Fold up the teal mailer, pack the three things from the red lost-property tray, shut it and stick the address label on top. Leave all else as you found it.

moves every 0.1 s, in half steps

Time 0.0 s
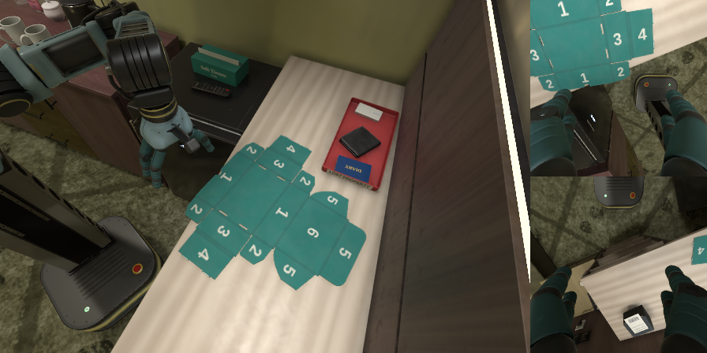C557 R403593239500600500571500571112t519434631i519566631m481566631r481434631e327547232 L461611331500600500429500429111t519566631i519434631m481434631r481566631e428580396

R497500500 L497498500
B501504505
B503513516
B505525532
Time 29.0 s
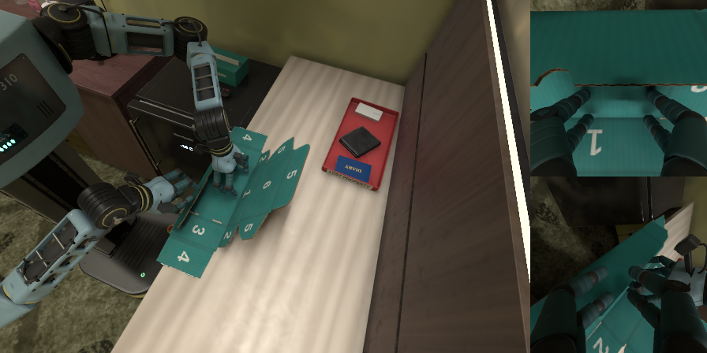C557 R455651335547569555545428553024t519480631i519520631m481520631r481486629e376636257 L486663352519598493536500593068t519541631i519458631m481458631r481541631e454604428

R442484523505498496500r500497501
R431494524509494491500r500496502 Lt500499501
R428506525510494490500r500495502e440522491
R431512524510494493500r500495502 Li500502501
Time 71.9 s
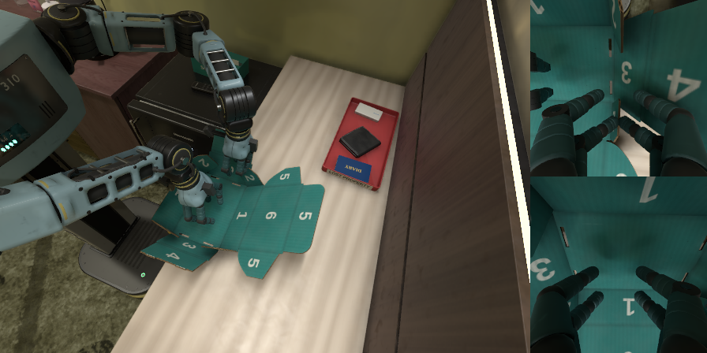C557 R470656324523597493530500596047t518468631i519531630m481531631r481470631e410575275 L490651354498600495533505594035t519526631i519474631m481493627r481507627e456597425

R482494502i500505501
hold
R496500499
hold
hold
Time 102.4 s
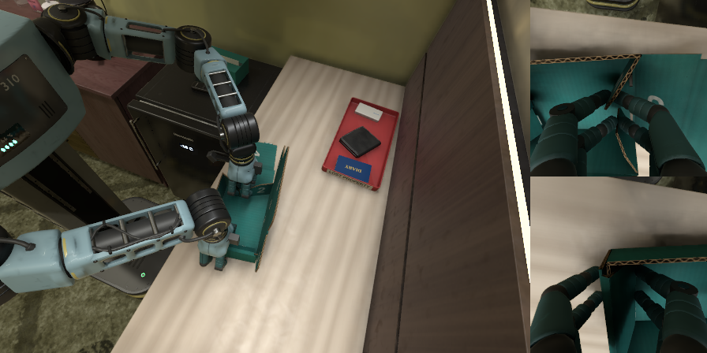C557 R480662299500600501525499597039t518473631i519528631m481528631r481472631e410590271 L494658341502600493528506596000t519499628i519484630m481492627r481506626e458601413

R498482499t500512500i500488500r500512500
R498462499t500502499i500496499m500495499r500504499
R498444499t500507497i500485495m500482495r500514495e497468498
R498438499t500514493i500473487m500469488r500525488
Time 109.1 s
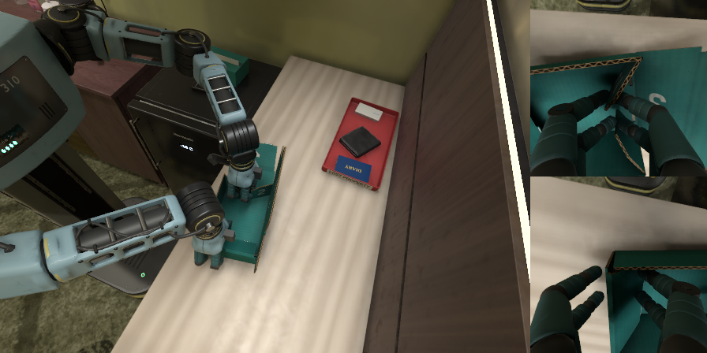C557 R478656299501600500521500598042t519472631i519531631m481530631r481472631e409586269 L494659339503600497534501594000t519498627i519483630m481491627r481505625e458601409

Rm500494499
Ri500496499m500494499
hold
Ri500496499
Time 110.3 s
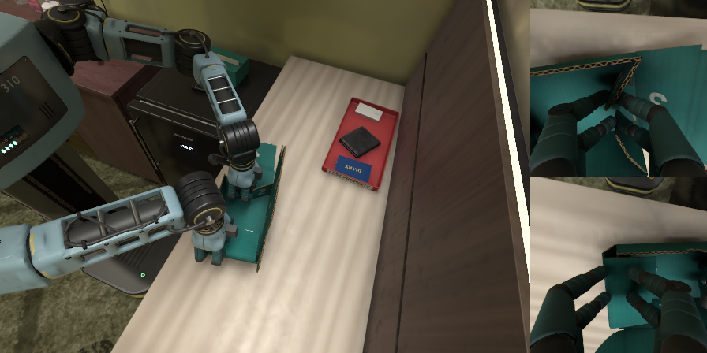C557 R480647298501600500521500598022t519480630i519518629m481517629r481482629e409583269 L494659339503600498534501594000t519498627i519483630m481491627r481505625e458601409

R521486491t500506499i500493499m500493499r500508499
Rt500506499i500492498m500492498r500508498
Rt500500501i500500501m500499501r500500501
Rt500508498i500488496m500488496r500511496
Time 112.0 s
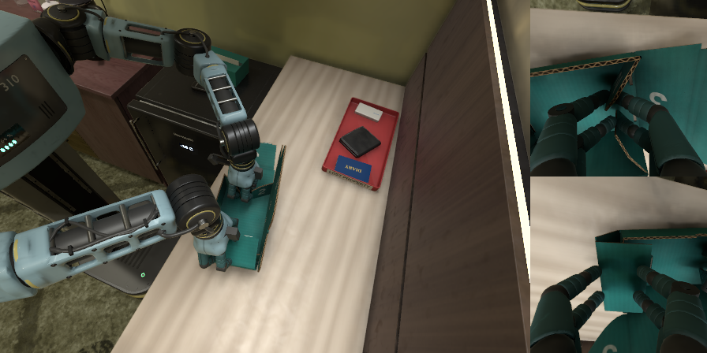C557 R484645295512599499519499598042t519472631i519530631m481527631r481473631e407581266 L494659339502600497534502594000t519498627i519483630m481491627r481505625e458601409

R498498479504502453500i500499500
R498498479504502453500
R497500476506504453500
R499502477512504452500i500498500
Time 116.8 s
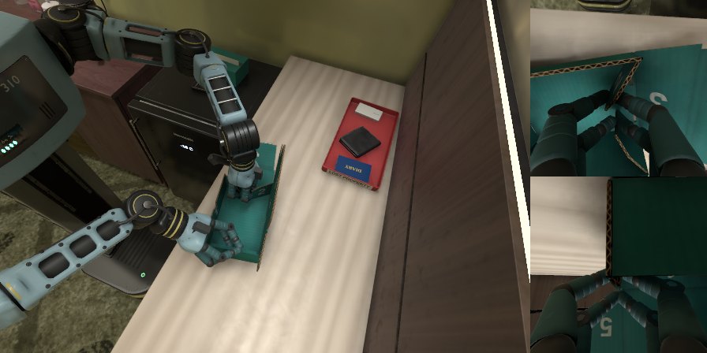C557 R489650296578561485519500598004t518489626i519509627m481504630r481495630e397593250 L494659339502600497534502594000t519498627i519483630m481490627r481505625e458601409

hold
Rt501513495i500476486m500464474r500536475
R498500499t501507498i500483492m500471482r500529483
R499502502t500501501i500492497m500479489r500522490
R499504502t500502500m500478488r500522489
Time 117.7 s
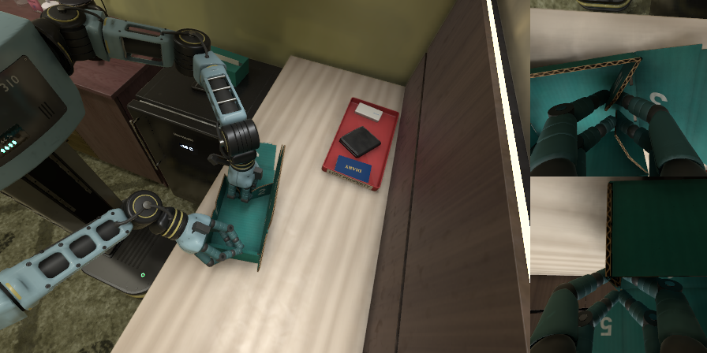C557 R489651296578561485519500598006t518488628i519510629m481505633r481494632e397593250 L494659339503600498534501594000t519498627i519483630m481490627r481505625e458601409

R500514500t501511495i500480489m500467478r500533479
R500516500t501514494i500477487m500464474r500536475
R499518502t501515492i500474484m500461470r500538471
R499520502t501517491i500472482m500460467r500539468
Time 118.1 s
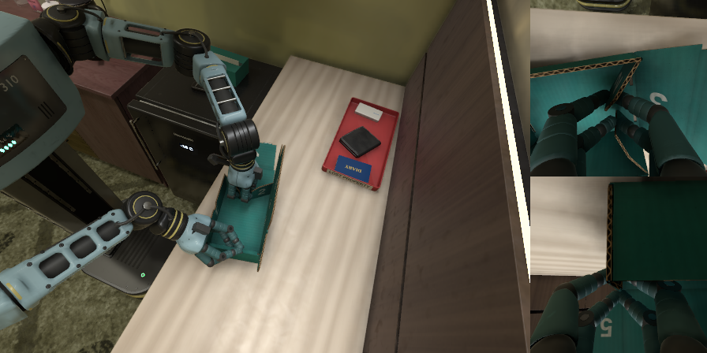C557 R489651296578561485519500598003t518489627i519508628m481504633r481496632e397593251 L494659339503600498533501594000t519498627i519483630m481491627r481505625e458601409

R499522502i500471480
R499524502m500459466
hold
hold
Rt501504501i500485492m500472482r500527483
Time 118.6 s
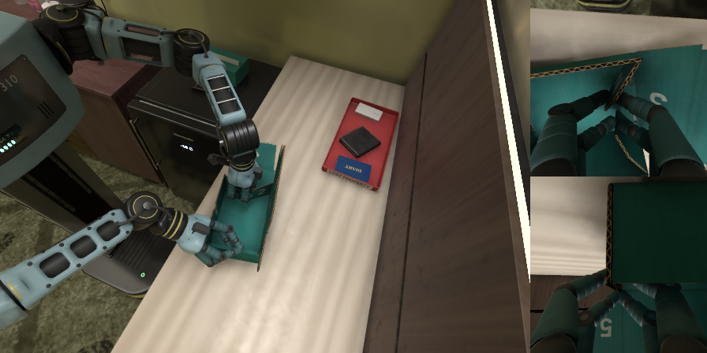C557 R489651296578560485519500598002t518489627i519508628m481504633r481496632e398594251 L494659339503600497533501594000t519498627i519483630m481491627r481505625e458601409

Rt502501504i500503500m500501500r500499500
Rt502505504i500504500
Rt503508503i500505500r500501500
Rt502505503
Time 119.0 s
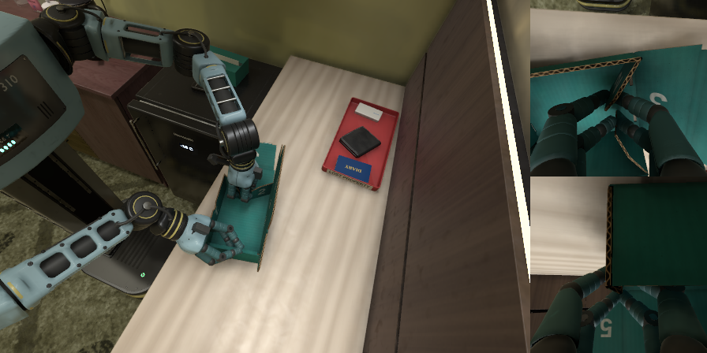C557 R489652296579560485519500598007t519489632i519512628m481506633r481497632e398594251 L494659339503600498533501594000t519498627i519483630m481491627r481505625e458601409

Rt501504501i500499500
hold
hold
hold
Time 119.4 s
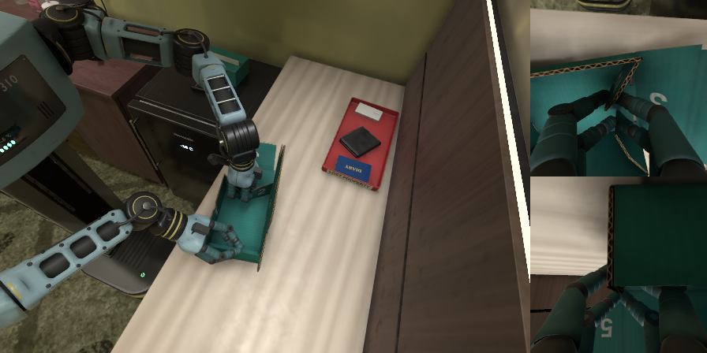C557 R488652296579560485519500598008t520489634i519513629m481506633r481497632e397594251 L494659339503600498533501594000t519498627i519483630m481491627r481505625e458601409

hold
R500516503
R500512503
R500508503
R500504503
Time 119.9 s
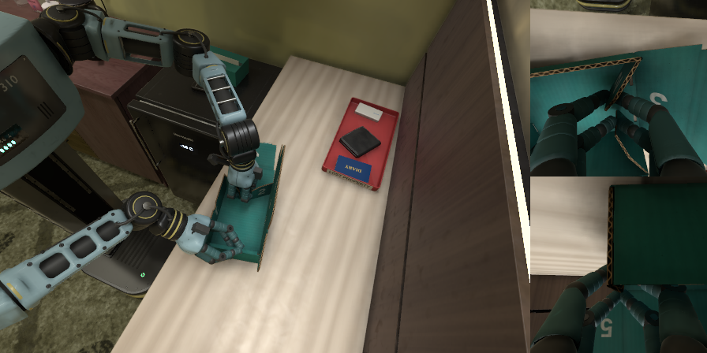C557 R488652296578560485519500598008t520489635i519513629m481507633r481497632e397594251 L494659339502600498533501594000t519498627i519483630m481491627r481505625e458601409

Rt498493497i500494499
R500504503t497491497i500490497
Rt496491497i500489497
R500504500t499500497i500489496
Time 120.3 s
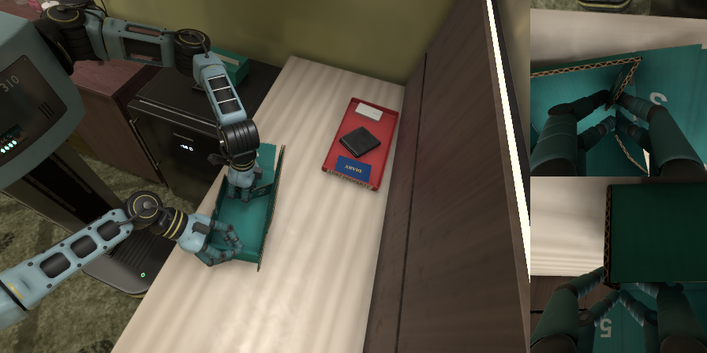C557 R488651296578561485519500598013t517481632i519510629m481505633r481495633e397594251 L494659339502600498534501594000t519498627i519483630m481491627r481505625e458601409

Rt501505499i500489496
Rt502506500i500490495
hold
Rt501506501i500492499
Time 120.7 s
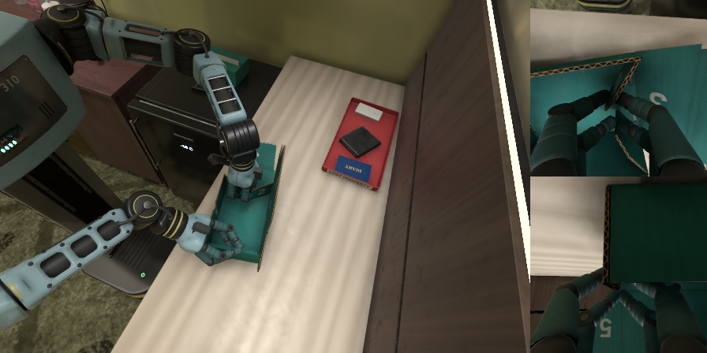C557 R489651297578561485519500598006t518486631i519508628m481506633r481495633e397594251 L494659339502600498534502594000t519498627i519483630m481491627r481505625e458601409

Rt501510500i500493500
Rt501513499i500493500
Rt500516497i500491498
Rt500517494i500487495
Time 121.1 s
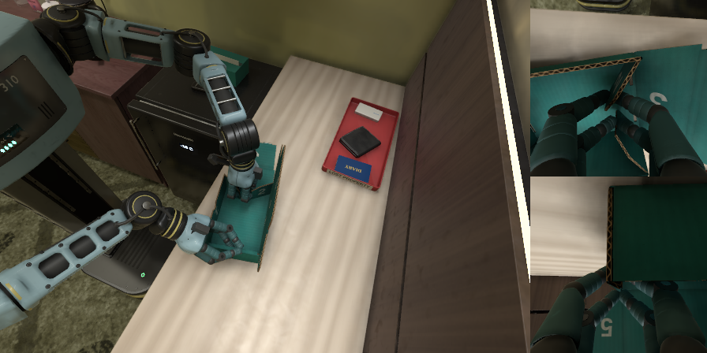C557 R488651296578561485519500598004t519489633i519509631m481507633r481495633e397593250 L494659339503600498533501594000t519498627i519483630m481491627r481505625e458601409

Rt500517491i500485493
hold
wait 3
R500508503
R500512503
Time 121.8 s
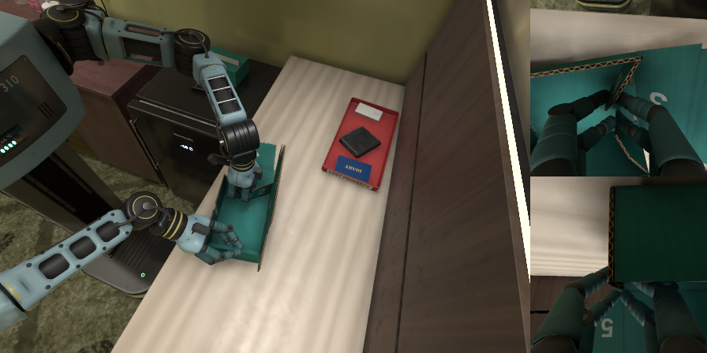C557 R488651296578561485519500598003t519490632i519510631m481508634r481494633e397593250 L494659339502600498534501594000t519498627i519483630m481491627r481505625e458601409

R500516503
R500520503
R502522501
R502524501t501500498
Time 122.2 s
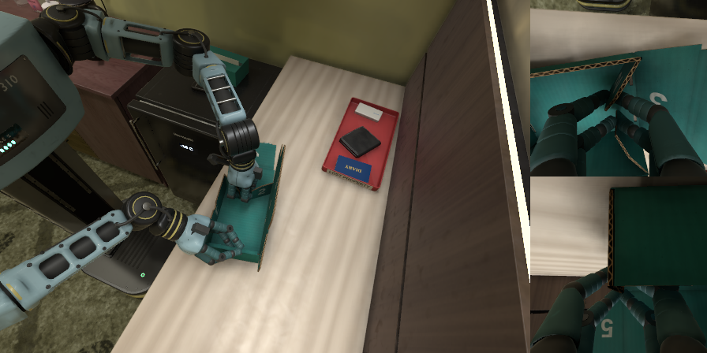C557 R488652296578560485519500598003t518490632i519510631m481508634r481495633e397594250 L494659339503600498533501594000t519498627i519483630m481491627r481505625e458601409

R502524501t501501496
R502524501
Rt502506495
Rt502509496
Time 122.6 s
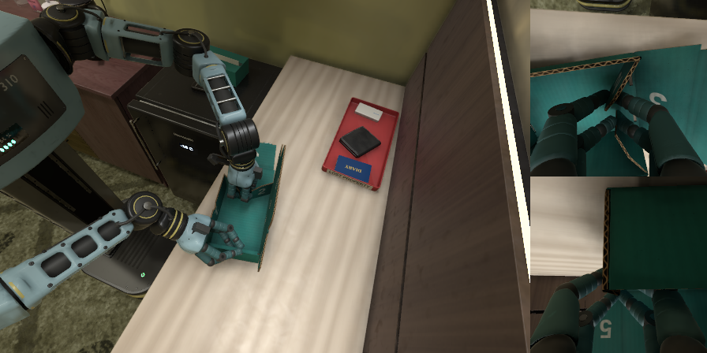C557 R489652297579560485519500598004t518487630i519507630m481506633r481493633e398595251 L494659339503600497533502594000t519498627i519483630m481491627r481505625e458601409

Rt502513497
hold
hold
R501516498t499505500
R500508500t498507500
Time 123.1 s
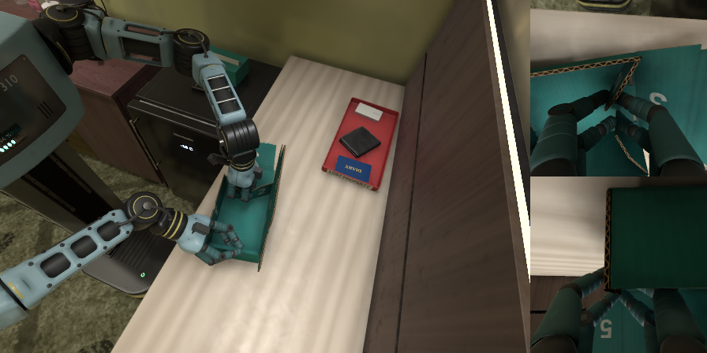C557 R488652296578560485519500598004t519488632i519508630m481507633r481493633e398594251 L494659339503600497533502594000t519498627i519483630m481491627r481505625e458601409

R500502500497500505500t498509499
R502498501492500504500t499512497
R503498502482500504500t500514495
R504500505474500506500t501515493
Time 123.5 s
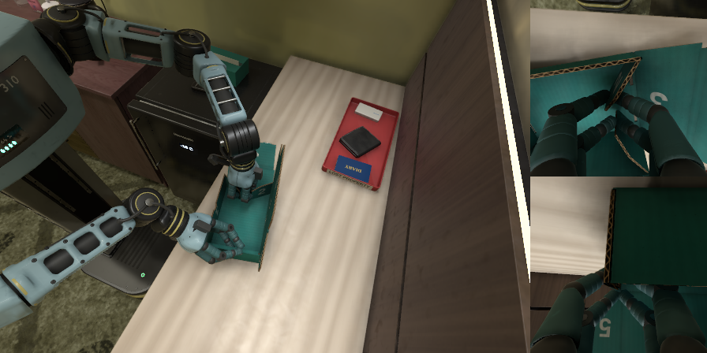C557 R489652296577561481519506598004t518489633i519509631m481507633r481493633e399593252 L494659339502600498534501594000t519498627i519483630m481491627r481505625e458601409

R501502508469500505500t501502497
R500504507471500506500t501502496
R498508506478500504500t501503495
R498512503486500502500t500507494r500507498
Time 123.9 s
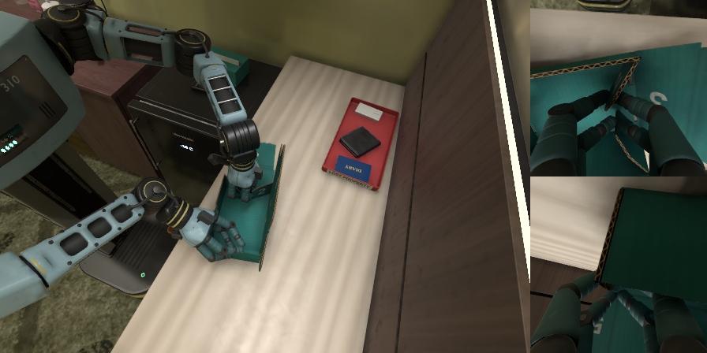C557 R489652297575560472519521596005t519487631i519508631m481506633r481491634e403592257 L494659339502600498534502594000t519498627i519483630m481491627r481505625e458601409

R497516500t499510494i500487495r500508497e506498509
R497520498t498514495i500488495r500509497
R497522498
R497524498
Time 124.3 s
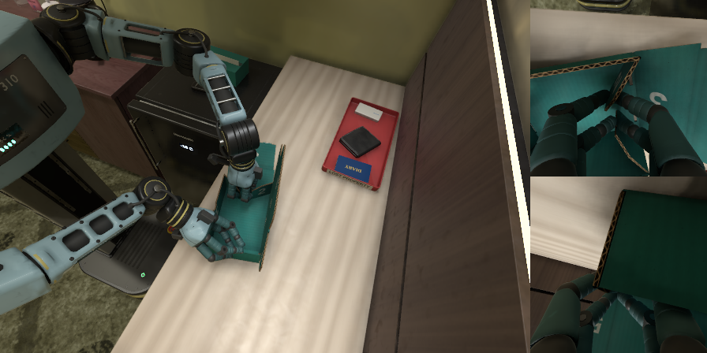C557 R489652297576558470519524595004t518488630i519508631m481505633r481491634e403592258 L494659339503600497533502594000t519498627i519483630m481491627r481505625e458601409

R498524499t501505501
R498524499t502507501
Rt503510501
Rt502513498
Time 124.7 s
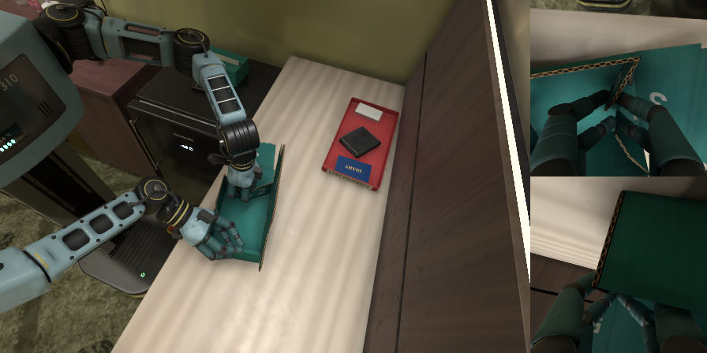C557 R489652298576558470519524595004t520488634i519508631m481505633r481490634e404592258 L494659339503600497533502594000t519498627i519483630m481491627r481505625e458601409

Rt501516495
Rt500516491
R498516499
R498508499
R497500500499498504500t498502496
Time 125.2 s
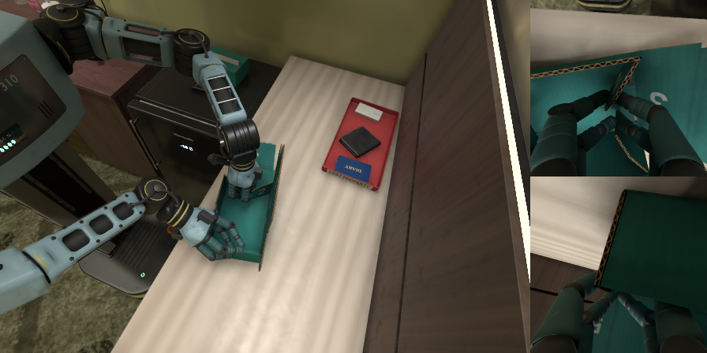C557 R489652297576558470519524595004t520489632i519509631m481505633r481492634e403592258 L494659339502600498533502594000t519498627i519483630m481491627r481505625e458601409

R497494500498500503500t497503495
R497494500498500503500t497504494
R497494500t498508494
Rt499511495
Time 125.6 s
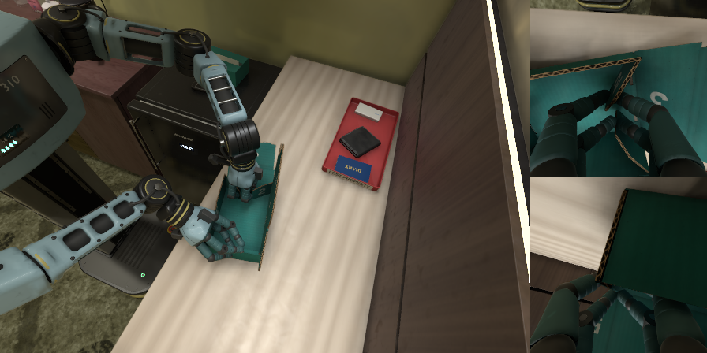C557 R489652297575559470518525595006t517487629i519509631m481505633r481491634e404591258 L494659339502600498534502594000t519498627i519483630m481491627r481505625e458601409

Rt501514497
hold
hold
R500500503t501503501
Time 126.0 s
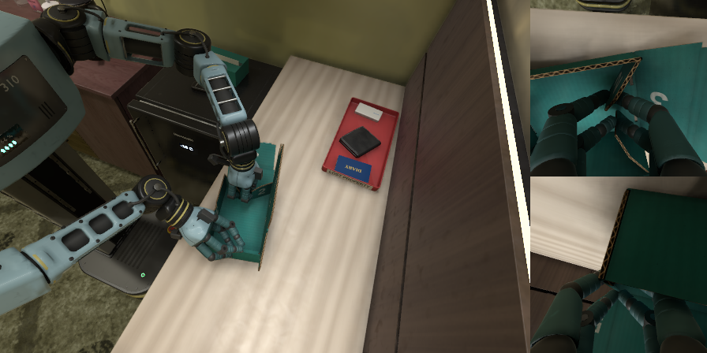C557 R489651297575559470518525595005t518490631i519511632m481506633r481493634e403591258 L494659339502600498534501594000t519498627i519483630m481491627r481505625e458601409

R499502504t502503500
R499506504t502505499
R499512502t501507497
R499518502t500510495
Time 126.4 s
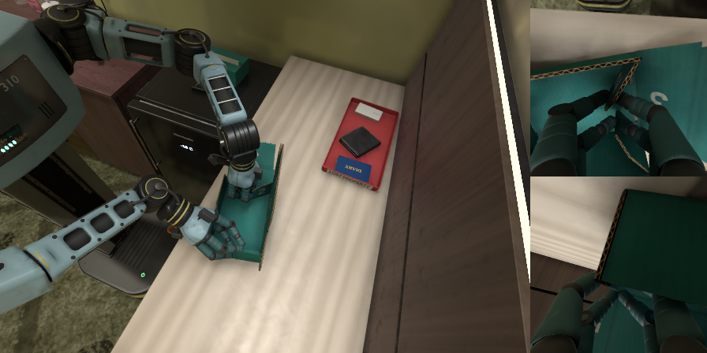C557 R489652298575559469519526595005t520488632i519509632m481506633r481493634e404591259 L494659339502600498533501594000t519498627i519483630m481491627r481505625e458601409

R499522502t499511494
R499524502
R497528500t499504499
Rt499506498
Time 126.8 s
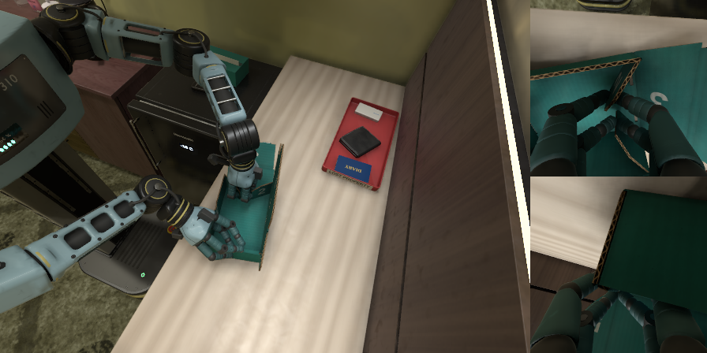C557 R489652298576557469519526595005t518487632i519509631m481506633r481492634e404592259 L494659339503600497533502594000t519498627i519483630m481491627r481505625e458601409

Rt499509498
Rt500512496
Rt500516495
Rt501518494
R498526499503500507500
R498518499504500515500
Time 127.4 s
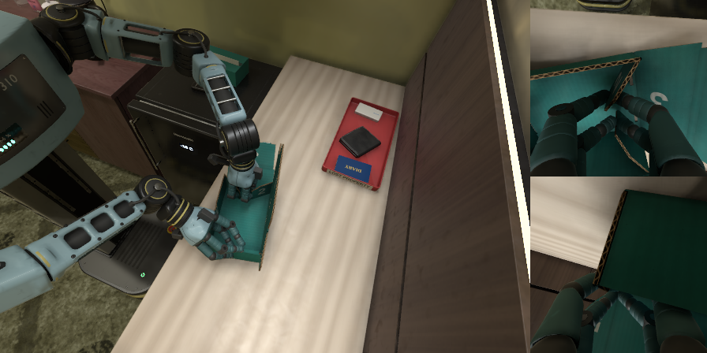C557 R489652298576557469519526595004t519489633i519509631m481506633r481492634e404592259 L494659339502600497533502594000t519498627i519483630m481491627r481505625e458601409

R500512500506500526500t500502498
R499508502508500533500t500503497
R499508502508500533500t500505495
R496514502507500525500t500508494
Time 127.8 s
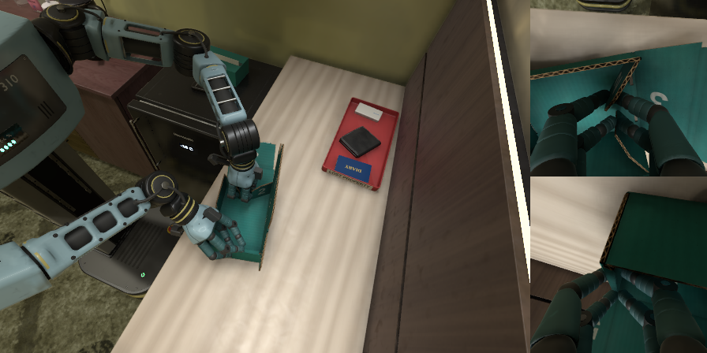C557 R489651298566569471515526595006t519488631i519510632m481506633r481492633e404590260 L494659339502600498533502594000t519498627i519483630m481491627r481505625e458601409

R496520502t499511493
R496526502t499513494
R496530502
R496530502503500510500
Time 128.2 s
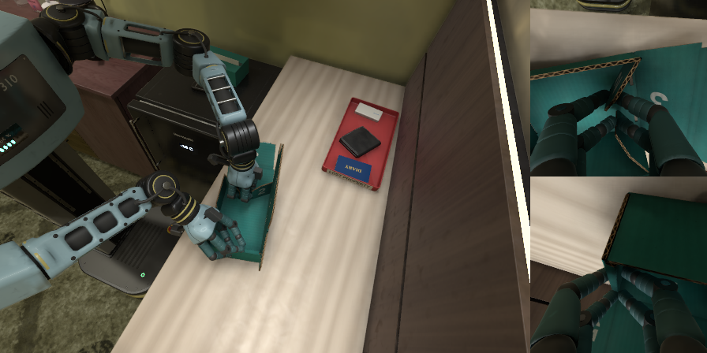C557 R489651298565570471515526595005t518488630i519510632m481506633r481492633e405589260 L494659339502600498533501594000t519498627i519483630m481491627r481505625e458601409

Rt500503501
Rt500505502
Rt500508501
R496530499t500512499
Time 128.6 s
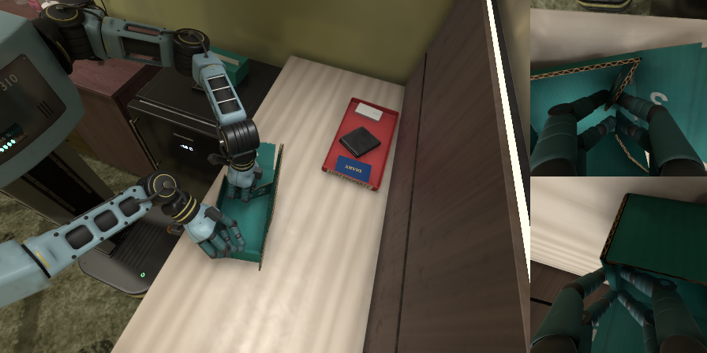C557 R489651298565570471515526595005t519487634i519509632m481506633r481491633e405589260 L494659339502600497533502594000t519498627i519483630m481491627r481505625e458601409

Rt500515496i500486494
Rt500516492i500486493
R496528499t500511494i500489495r500506499
R496520502t500503499i500496499m500499500r500501500
R496510502t500498501i500500499m500501500r500498500
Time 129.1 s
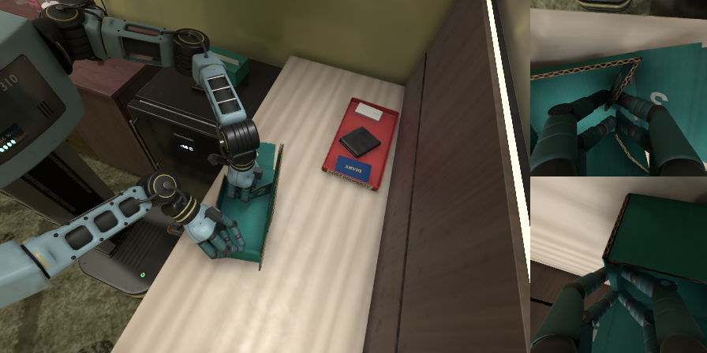C557 R489651298565570471514527595005t519489633i519510632m481506633r481492633e405589260 L494659339502600498533502594000t519498627i519483630m481491627r481505625e458601409

R496504499t500496501i500503500m500503500r500496500
R495500497504500508500t500495500i500505500m500506500r500495500
R496492495508502516500t500490497i500513499m500514498r500487498e498486499 Le500502497
R495484494514502525500t500494497i500508499m500512498r500487498
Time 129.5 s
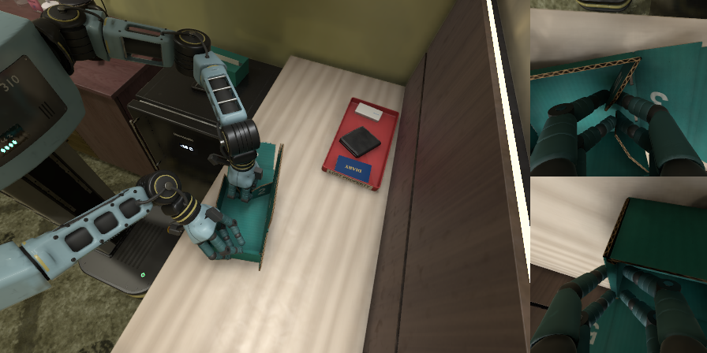C557 R488651297561574472513525596017t519482634i519515632m481511633r481487633e404589260 L494659339502600498534501594000t519498627i519483630m481491627r481505625e458601409

R496480495521504532500t500498498i500504499m500508498r500491498
R493482495527504534500t500502499m500503499r500499499
R494484498530506536500t500503500i500499500r500502500
R494488498530506536500r500503500
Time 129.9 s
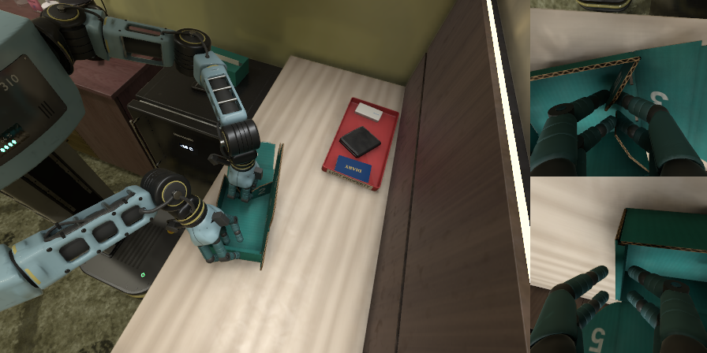C557 R487648297547586481512516598023t519480631i519519631m481519631r481479631e404587259 L494659339502600498533502594000t519498627i519483630m481491627r481505625e458601409

R494488498530506536500m500499500
R494490498530506536500
R495490497530506536500
R495490497529506538500
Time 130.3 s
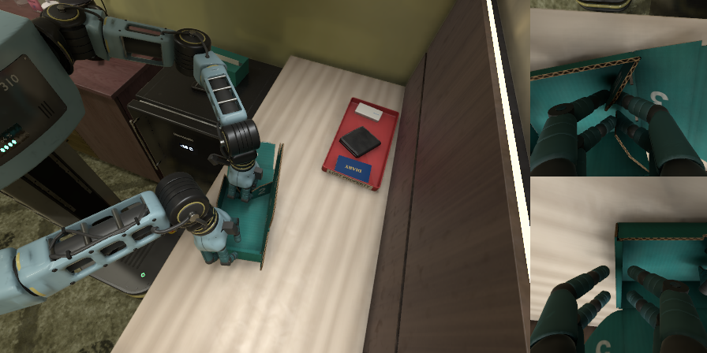C557 R486646296523597498514498599021t519481632i519519631m481518631r481481631e406588262 L494659339502600498533501594000t519498627i519483630m481491627r481505625e458601409

R495490497527504534500
R494492498522504531500
R496496499515502520500
R497498500507502510500
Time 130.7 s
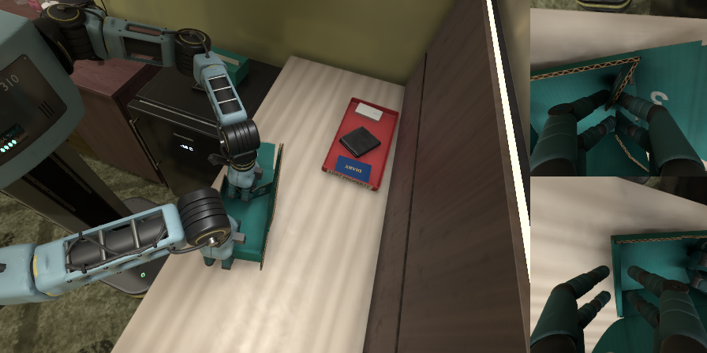C557 R485645296505599511518488598021t519481632i519519631m481518631r481481631e409590268 L494659339502600498533501594000t519498627i519483630m481491627r481505625e458601409

hold
hold
hold
R500502500498498499500t500506500i500495500m500495500r500505500 Lt501492496i500510497m500508497r500495498
R501504498497498500500 Lt500501500i500501500m500499500r500501500
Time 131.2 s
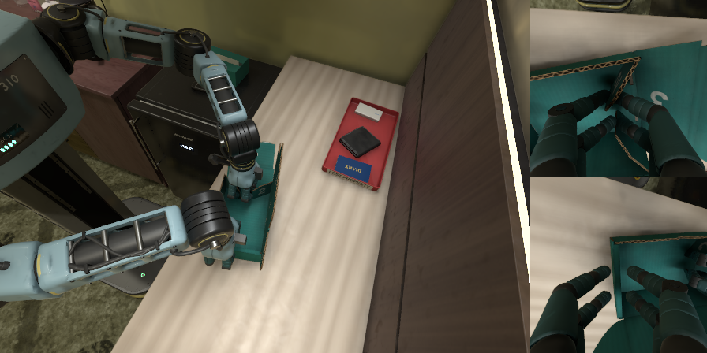C557 R485645296503599513518487597016t519484632i519517631m481516631r481483631e409590269 L494659339502600498533501594000t519498627i519483630m481490628r481505625e458601409

R503504500496498499500t500506499i500495500m500495500r500505500 Lt500502500i500498500m500498500r500502500
R503504500494498501500t500506499i500495500m500495500r500505500 Lt500504500i500496500m500496500r500504500
R503504500494496501500t500506500i500495500m500495500r500505500 Lt500517502i500489501m500489501r500513503
R501504498i500495500m500495500r500505500 Lt500530503i500477501m500475503r500529505
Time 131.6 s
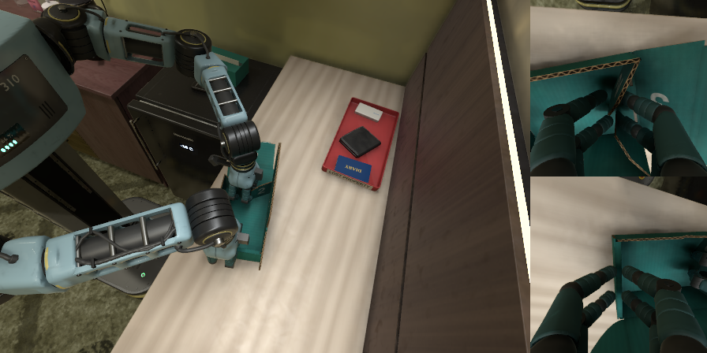C557 R486646296502599511517489598005t519491631i519512631m481511631r481488631e410590271 L494660340502600498533501594009t519504628i519479630m481486628r481509626e458601409

R501504498496496499500t500505500i500495500m500495500r500505500 Lt500531502i500484501m500479503r500534505
R500504497i500495500m500495500r500505500 Lt500519501i500493500m500490502r500530502
R500508497497498500500i500495500m500495500r500505500 Lt500506501i500504500r500510501
R498512499t500504498i500494497m500495498r500505498 L497496500t500499501m500502500r500498500
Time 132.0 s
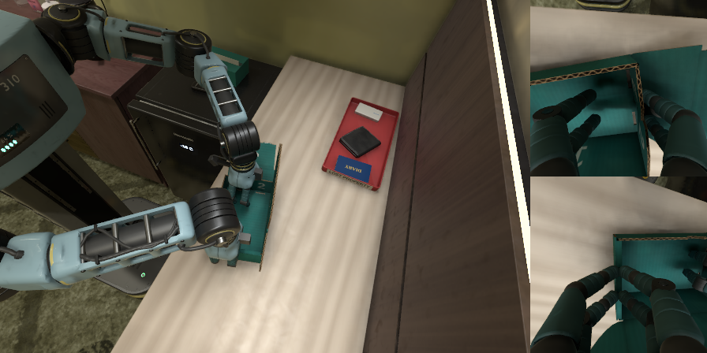C557 R487647295501600509515491598000t519494631i519508632m481507632r481493632e411590273 L494660340502600498533501594050t519532631i519466631m481468631r481541631e458601409

R497518500t500507497i500490495m500491496r500508496 L498480503r500494500
R497518500t500505498i500494497m500495497r500505497 L500460507r500493500
R496522499t500507497i500491496m500492496r500508496 L499444512r500494500
R496528499 L499440512
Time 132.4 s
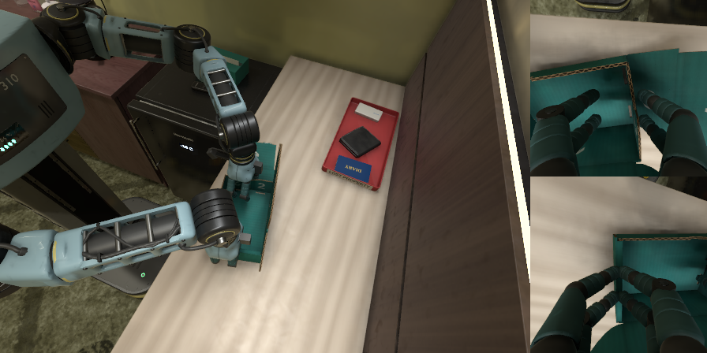C557 R487648296502600508515491599000t519496630i519507631m481506630r481494630e411591274 L494653341503600498533501594046t519531631i519469631m481469631r481534631e459599410

L500446510r500498500
Rt500506498i500490496m500490496r500509496 L500458507r500498500
R498516499503500500500 L501474506r500498500
R497506500507500500500t500505499i500491497m500492497r500507497
